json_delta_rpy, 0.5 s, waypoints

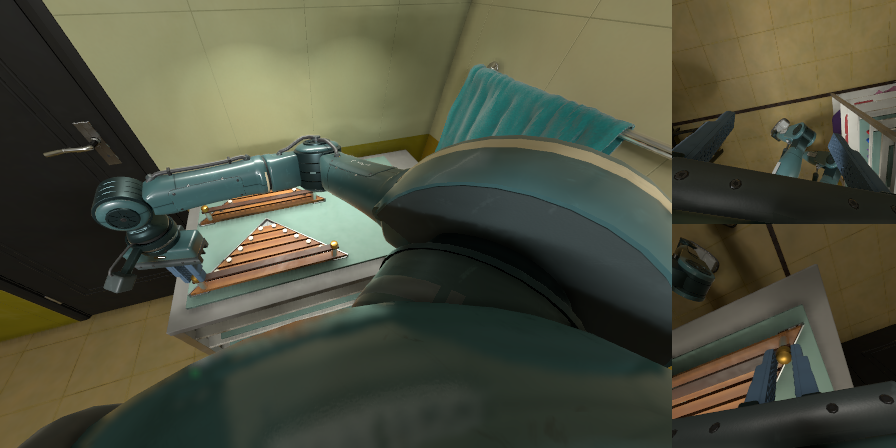R 463 -54 74, 0 0 -100, 70 72 0, 18. L 302 435 238, 1 0 -100, 52 -85 0, 110. Base. Head -51 48. Camera 79 -61 504, 42 -52 -75, -78 -63 0

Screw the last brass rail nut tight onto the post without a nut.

{"right": {"position": {"x": 0.9, "y": -0.9, "z": 0.0}, "rotation": {"roll": 0.0, "pitch": 0.0, "yaw": -3.5}, "grip": 0.29}, "left": {"position": {"x": -0.3, "y": 0.1, "z": -0.4}}, "base": {"forward": 0.2, "left": 0.1, "turn_left": 0.0}}
